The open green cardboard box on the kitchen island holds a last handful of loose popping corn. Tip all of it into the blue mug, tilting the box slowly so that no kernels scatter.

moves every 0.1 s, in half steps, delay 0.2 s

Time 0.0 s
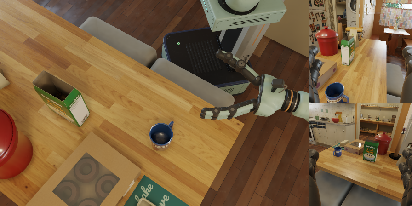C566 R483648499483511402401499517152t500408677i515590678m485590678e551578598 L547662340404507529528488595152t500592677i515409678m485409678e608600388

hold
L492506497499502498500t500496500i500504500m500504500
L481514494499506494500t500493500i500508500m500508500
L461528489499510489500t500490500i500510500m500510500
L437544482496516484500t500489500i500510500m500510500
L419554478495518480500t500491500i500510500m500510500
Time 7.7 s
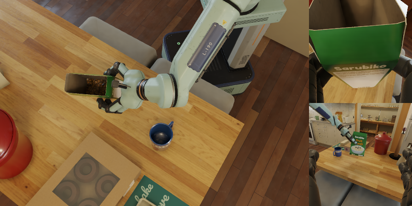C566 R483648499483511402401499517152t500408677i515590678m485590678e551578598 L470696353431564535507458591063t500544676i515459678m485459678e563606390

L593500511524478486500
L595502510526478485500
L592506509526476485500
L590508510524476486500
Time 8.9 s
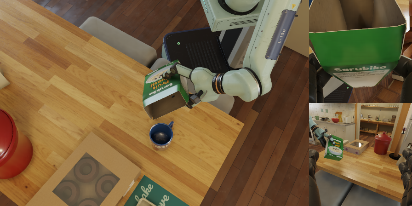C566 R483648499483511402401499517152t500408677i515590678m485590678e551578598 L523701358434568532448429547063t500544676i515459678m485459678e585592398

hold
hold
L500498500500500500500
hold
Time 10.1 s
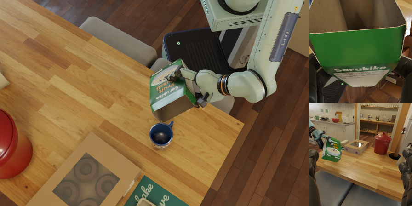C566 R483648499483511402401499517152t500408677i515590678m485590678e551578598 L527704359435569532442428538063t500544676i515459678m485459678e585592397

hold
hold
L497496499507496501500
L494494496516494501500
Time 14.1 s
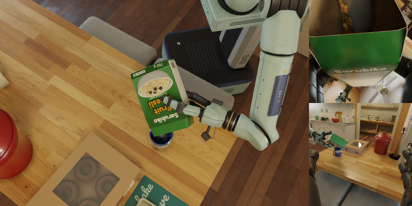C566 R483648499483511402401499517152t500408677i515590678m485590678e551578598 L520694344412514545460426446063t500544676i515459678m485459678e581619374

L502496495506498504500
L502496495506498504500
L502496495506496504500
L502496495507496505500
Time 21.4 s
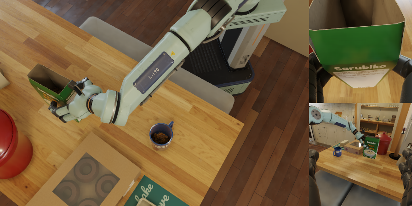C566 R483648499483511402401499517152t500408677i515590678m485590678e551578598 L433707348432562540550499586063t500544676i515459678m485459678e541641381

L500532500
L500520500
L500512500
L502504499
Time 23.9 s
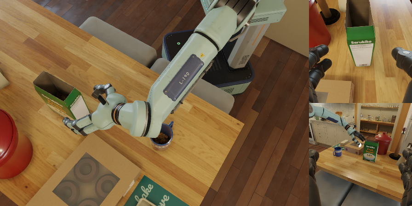C566 R483648499483511402401499517152t500408677i515590678m485590678e551578598 L453695336431561539550501587119t500571676i515430678m485430678e553632377

L521464489
L509484495
hold
hold
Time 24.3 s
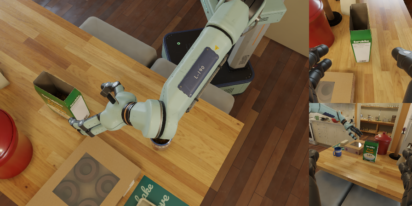C566 R483648499483511402401499517152t500408677i515590678m485590678e551578598 L460685332431561539550501587120t500571676i515430678m485430678e557628377

hold
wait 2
L500502500
hold
hold
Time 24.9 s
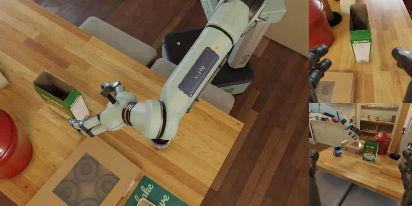C566 R483648499483511402401499517152t500408677i515590678m485590678e551578598 L460685332431561540550500586120t500571676i515430678m485430678e557628377

hold
hold
hold
hold
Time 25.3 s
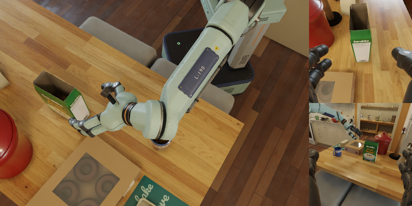C566 R483648499483511402401499517152t500408677i515590678m485590678e551578598 L460685332431561540550500586120t500571676i515430678m485430678e557628377

hold
hold
hold
hold
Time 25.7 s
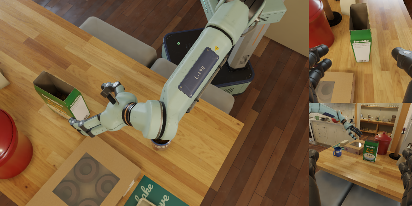C566 R483648499483511402401499517152t500408677i515590678m485590678e551578598 L460685332431561540550500586120t500571676i515430678m485430678e557628377

done
